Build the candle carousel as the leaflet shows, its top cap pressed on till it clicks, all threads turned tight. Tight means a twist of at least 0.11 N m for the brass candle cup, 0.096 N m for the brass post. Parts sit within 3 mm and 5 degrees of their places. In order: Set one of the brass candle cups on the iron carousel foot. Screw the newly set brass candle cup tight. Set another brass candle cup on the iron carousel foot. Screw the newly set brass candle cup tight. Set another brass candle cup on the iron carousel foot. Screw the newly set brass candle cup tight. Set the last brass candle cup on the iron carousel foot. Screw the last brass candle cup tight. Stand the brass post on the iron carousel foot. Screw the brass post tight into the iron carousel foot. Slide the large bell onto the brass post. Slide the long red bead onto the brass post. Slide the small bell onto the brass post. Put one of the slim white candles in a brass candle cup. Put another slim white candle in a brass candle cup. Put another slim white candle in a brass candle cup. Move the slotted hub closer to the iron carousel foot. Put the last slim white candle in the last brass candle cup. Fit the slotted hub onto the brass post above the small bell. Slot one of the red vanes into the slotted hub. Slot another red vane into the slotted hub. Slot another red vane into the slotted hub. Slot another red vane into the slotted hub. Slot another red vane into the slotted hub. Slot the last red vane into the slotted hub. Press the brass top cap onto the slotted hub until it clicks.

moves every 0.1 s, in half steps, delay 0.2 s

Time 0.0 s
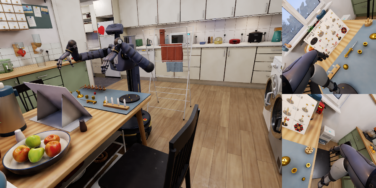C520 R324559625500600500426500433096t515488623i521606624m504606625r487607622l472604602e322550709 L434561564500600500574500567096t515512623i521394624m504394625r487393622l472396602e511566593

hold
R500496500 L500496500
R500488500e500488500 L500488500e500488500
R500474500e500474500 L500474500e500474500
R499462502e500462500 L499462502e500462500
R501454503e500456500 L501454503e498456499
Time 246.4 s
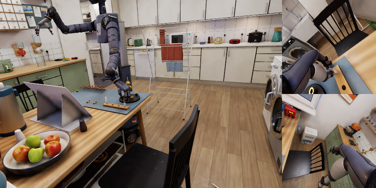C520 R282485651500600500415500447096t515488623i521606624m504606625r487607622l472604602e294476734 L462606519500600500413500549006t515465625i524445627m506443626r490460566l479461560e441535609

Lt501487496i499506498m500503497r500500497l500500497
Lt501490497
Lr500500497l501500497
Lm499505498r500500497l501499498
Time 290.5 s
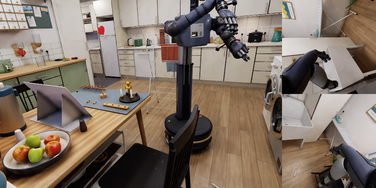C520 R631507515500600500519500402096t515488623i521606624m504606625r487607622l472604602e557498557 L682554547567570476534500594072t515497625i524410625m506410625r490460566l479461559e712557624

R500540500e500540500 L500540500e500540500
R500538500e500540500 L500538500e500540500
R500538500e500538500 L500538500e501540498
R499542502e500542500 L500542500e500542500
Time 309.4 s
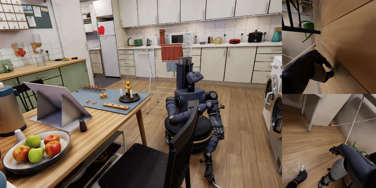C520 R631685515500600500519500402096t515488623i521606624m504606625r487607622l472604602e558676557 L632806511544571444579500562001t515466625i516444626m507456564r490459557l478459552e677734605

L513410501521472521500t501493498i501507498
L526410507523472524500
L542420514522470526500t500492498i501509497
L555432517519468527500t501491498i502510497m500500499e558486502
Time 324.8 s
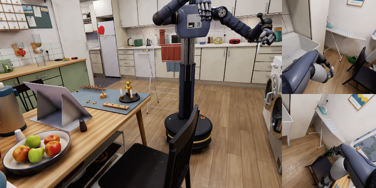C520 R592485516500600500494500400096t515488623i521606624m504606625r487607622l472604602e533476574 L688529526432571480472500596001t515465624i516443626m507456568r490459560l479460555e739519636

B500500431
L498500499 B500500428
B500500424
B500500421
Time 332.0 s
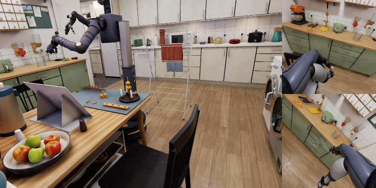C520 R286485777500600500404500527096t515488623i521606624m504606625r487607622l472604602e359476822 L277529680495571571600500507001t515466624i516443626m507456568r490459560l479460555e373519608

B521500500
B515500500
B509500500
hold
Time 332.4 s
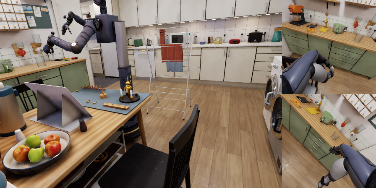C520 R276485780500600500404500527096t515488623i521606624m504606625r487607622l472604602e348476826 L267529684495571571600500507001t515466624i516443626m507456568r490459560l479460555e361519611

B501500506
B500500516
B500500528
R497500496 L497502496 B499500539
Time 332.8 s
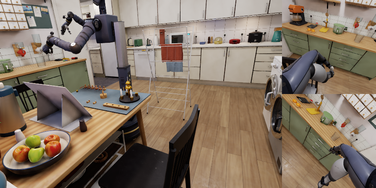C520 R275485779500600500403500526096t515488623i521606624m504606625r487607622l472604602e345476826 L266529682494571570600500508001t515466624i516443626m507456568r490459560l479460555e359519612

L498502495 B500500549
R501500494 B500500558
L504498497 B500500565
R501500498 B500500572
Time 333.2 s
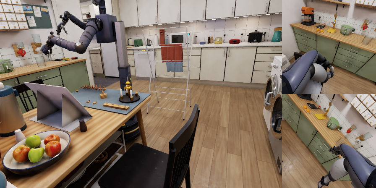C520 R269485761500600500401500514096t515488623i521606624m504606625r487607622l472604602e335476818 L272529664486571569598500520001t515466624i516443626m507456568r490459560l479460555e372519606

B500500576
R501498498 L501500498 B500500579
R501498498 B500500581
B500500581
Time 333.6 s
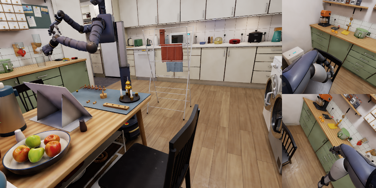C520 R265485728500600500400500492096t515488623i521606624m504606625r487607622l472604602e317476798 L288529634471571565591500541001t515466624i516443626m507456568r490459560l479460555e397519599

B500500578
B500500574
B500500569
B500500562
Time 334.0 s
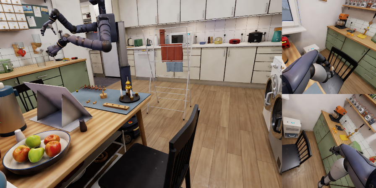C520 R268485692500600500405500469096t515488623i521606624m504606625r487607622l472604602e303476773 L313529606457571556579500561001t515466624i516443626m507456568r490459560l479460555e427519598

B500500553
R498500503 B500500544
L498498503 B500500534
B500500523
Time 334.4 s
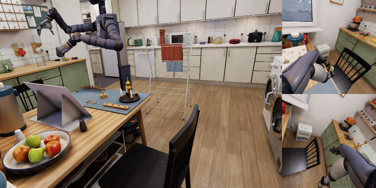C520 R276485666500600500412500453096t515488623i521606624m504606625r487607622l472604602e295476750 L335529590448571548567500574001t515466624i516443626m507456568r490459560l479460555e451519602

R498500503 L496500503 B500500511
R497500505 L495500504
L496500503
hold
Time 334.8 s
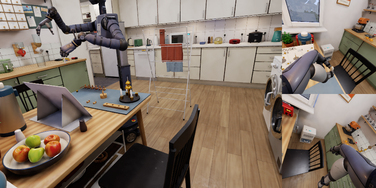C520 R279485658500600500415500448096t515488623i521606624m504606625r487607622l472604602e294476741 L343529585445571545563500578001t515466624i516443626m507456568r490459560l479460555e459519605

hold
hold
L504474500
L512450500
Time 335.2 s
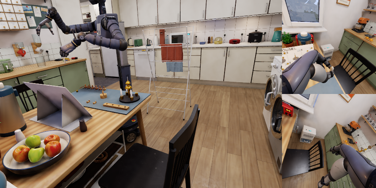C520 R279485659500600500414500448096t515488623i521606624m504606625r487607622l472604602e294476742 L343529586445571545563500578001t515466624i516443626m507456568r490459560l479460555e459519605

L549458495500496500500
L587486491500492500500
L611508490500490500500t501493499e584510563
L615520491500490500500t501492498i501508497r500499499l500500499e572530581
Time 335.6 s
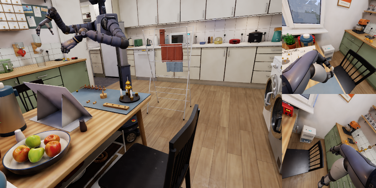C520 R279485659500600500414500448096t515488623i521606624m504606625r487607622l472604602e294476742 L349522585444571543561500579001t515466624i516443626m507456568r490459560l479460555e463515604

L611528489499490497500t501491498i501509497m500500499r500499498
L610530488499490497500t501490497i501510497m500500498l500499498
L609532489501490498500t501489497i502511497m500500497r500499498l500499498
L609532489500490500500t501488496i502512496m500500497r499499498l500499498
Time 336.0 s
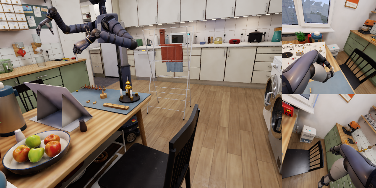C520 R279485659500600500414500448096t515488623i521606624m504606625r487607622l472604602e294476742 L373526582441571538555500584001t516465625i516443626m507456567r490458559l479460554e479520619

L611534489500490500500r499499498
L611536489501490498500t501489497m500499498
L609538489501490498500i502512496r500500499l500500499
L606540490498490499500
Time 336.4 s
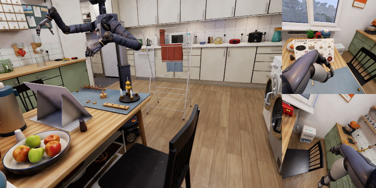C520 R279485659500600500414500448096t515488623i521606624m504606625r487607622l472604602e294476742 L396533579438571534548500588000t516465624i516443626m507456564r490457557l478458552e488524638

L604540489498490499500
L604542489501490498500t501490497i502510497
L604544489501490498500t501493498i501507498m500501501l501500501
L604546489500490500500t501494498i501506498m500501502r500501502l501501502
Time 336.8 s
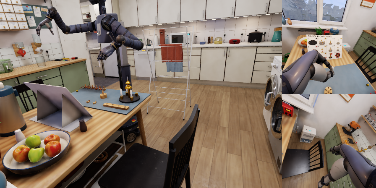C520 R279485659500600500414500448096t515488623i521606624m504606625r487607622l472604602e294476742 L418541576436572528541501591001t516465625i516443626m507455563r490457556l478458551e493525653

L603548488500490500500m500501503
L602548490501490498500r500501503l501501502
L600550489499490497500m500500502
L599550491499490497500l500500501
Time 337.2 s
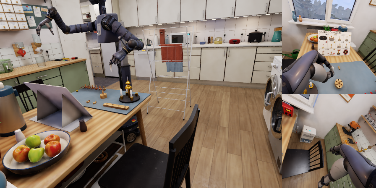C520 R279485659500600500414500448096t515488623i521606624m504606625r487607622l472604602e294476742 L440551573434572524534500594001t516465625i516443626m507456565r490458558l479459553e493526661

L600550489500490500500i501507498
L600552489501490498500t501492498i501508498
L594556491499488497500t501493498i501507498
L587558491499488497500t500492498i501508498
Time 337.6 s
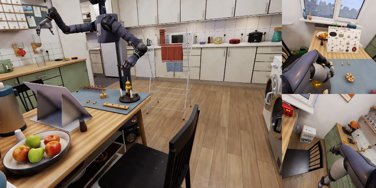C520 R279485659500600500414500448096t515488623i521606624m504606625r487607622l472604602e294476742 L462562570433572519527500596001t516465625i516443626m507456567r490459560l478460554e493526663

L570556493500492500500t501491498i502510497m500500499r500500499l501500499
L553554495500494500500t501490497m500500498r500499498l501499499
L536556497t501489497i502511496m500500497l500499498
L525558496t501488496i501512495r500499498
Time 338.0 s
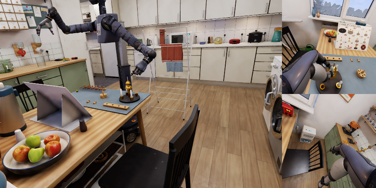C520 R279485659500600500414500448096t515488623i521606624m504606625r487607622l472604602e294476742 L479574568432572514520500598001t516465625i516443627m507456566r490458559l479460554e492527658

L513562498r500499498
L505562498t501489496i502512496m500499499l500499499
L502556501
L500546500
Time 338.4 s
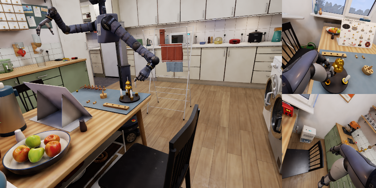C520 R279485659500600500414500448096t515488623i521606624m504606625r487607622l472604602e294476742 L483587568432572513519500598000t516465624i516443626m507456564r490457557l478459552e489529651

L499528502t501491498i502511497m500500499
Lt501494499i501507498m500501500l501501500
Li501506498m500501502r500501501l501501501
Lm500501503r500501502l501501502
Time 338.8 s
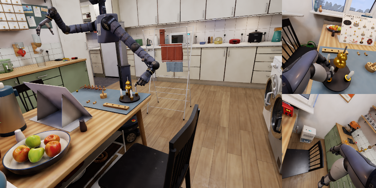C520 R279485659500600500414500448096t515488623i521606624m504606625r487607622l472604602e294476742 L483595568432572513519500598001t516465625i516443626m507455563r490457556l478458551e485530646

L502500501m500500503r500501503l501501502
L503506502t500493498m500500502l500501502
L504512505499500502500
L504514505498500503500
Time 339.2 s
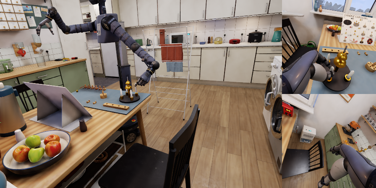C520 R279485659500600500414500448096t515488623i521606624m504606625r487607622l472604602e294476742 L484595568432572513519500598001t516465625i516443626m507456566r490458559l479459553e486530646

L502514501
L500516500
L500516500
L500516500
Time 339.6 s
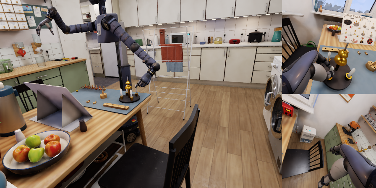C520 R279485659500600500414500448096t515488623i521606624m504606625r487607622l472604602e294476742 L484598568431571513519501598001t516465625i516443626m507456567r490458560l478460554e484530643

L500514500
L500508500
hold
L499500502
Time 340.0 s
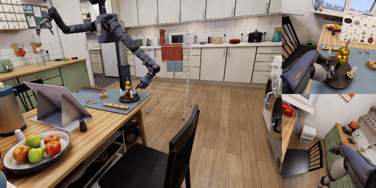C520 R279485659500600500414500448096t515488623i521606624m504606625r487607622l472604602e294476742 L484601568431571513519501598001t516465625i516443626m507456567r490458560l478460554e483530639

hold
hold
Lt501495499i501505499m500500501
Lt500498500i500502500
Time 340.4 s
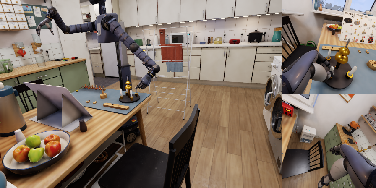C520 R279485659500600500414500448096t515488623i521606624m504606625r487607622l472604602e294476742 L484601568431571513519501598001t516465625i516443626m507456567r490458560l478460554e483530639

Lt500501500i500499500m500500499
Lt500502500i500498500m500500499
Lt500503499i500497499
Lt500504500i499496500
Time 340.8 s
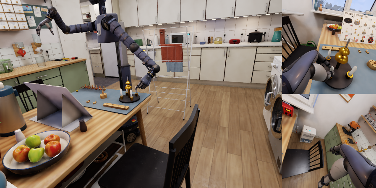C520 R279485659500600500414500448096t515488623i521606624m504606625r487607622l472604602e294476742 L484601568431571513519501598003t516466625i516441627m507456567r490458560l478460554e483530639

Lt500508500i499491499m500501503r500500502l500500502
Lt500506500i499493499m500501505l501501504
Lm499500505l501501504
Lm499500504r500500502
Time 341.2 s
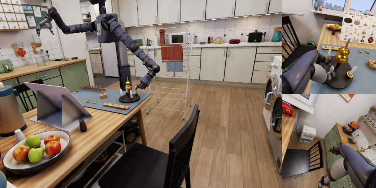C520 R279485659500600500414500448096t515488623i521606624m504606625r487607622l472604602e294476742 L484601569431571513519501598013t516473625i515434626m507457569r490458561l478460556e483530639

L500498500l500500502
L505490498i500501500m500500502r500500502
L513482498i500501500r500500502
L520468497
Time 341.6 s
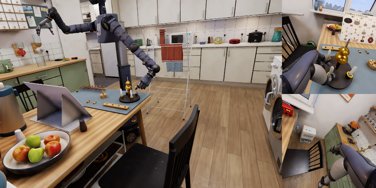C520 R279485659500600500414500448096t515488623i521606624m504606625r487607622l472604602e294476742 L484601568431571513519501598015t515474625i515432625m506457573r490458563l479461559e483530639

L523458496r500501501
L517458498
L507464499r500501501
L500478500
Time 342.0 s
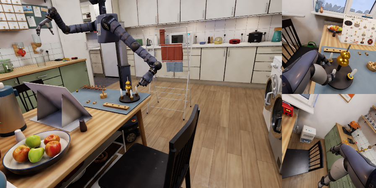C520 R279485659500600500414500448096t515488623i521606624m504606625r487607622l472604602e294476742 L488594568431572513519501598015t515474625i515432625m506457574r490459565l479461559e486528641

hold
hold
hold
Lt499501500i500498500m500500501
Lt499509501i500489502m500500509
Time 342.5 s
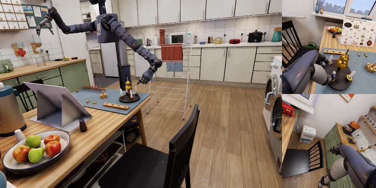C520 R279485659500600500414500448096t515488623i521606624m504606625r487607622l472604602e294476742 L488590568431572513519501598015t515474625i515432625m506457574r490459566l479461559e488528644

Lt499522502i501477502m498487534
Lt500530500i505470499m497459547
Lt501528497i508475497m499443538
Li506485497m502458516
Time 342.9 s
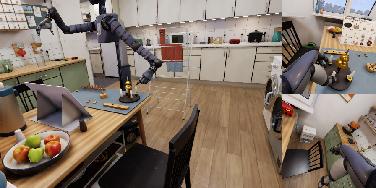C520 R279485659500600500414500448096t515488623i521606624m504606625r487607622l472604602e294476742 L488590568431571513519501598041t514489627i516415628m505452599r490459566l479461559e488528644

Lt500508498i504493499m503476502
Lm502489499
hold
hold
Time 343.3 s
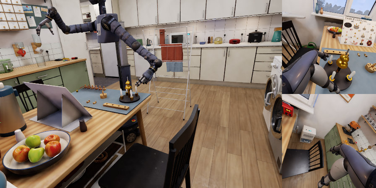C520 R279485659500600500414500448096t515488623i521606624m504606625r487607622l472604602e294476742 L488590568431571513519501598096t515512623i523394624m506399626r490459566l479461559e488528644

L500474500
L497444501
L488420505e528486557
L473412508499500497500t500497501i500505501m500505500
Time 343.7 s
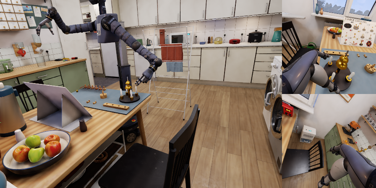C520 R279485659500600500414500448096t515488623i521606624m504606625r487607622l472604602e294476742 L488587567431572513519501598096t515512623i524395625m507394625r490459566l479461559e488528645

L443424512498504487500t500489501i500512500m500513500
L416446515496506477500i500510500m500513500
L396468518494508474500t500489500i500507498m500506500
L389484519494508474500t500496500i500502499m500504500
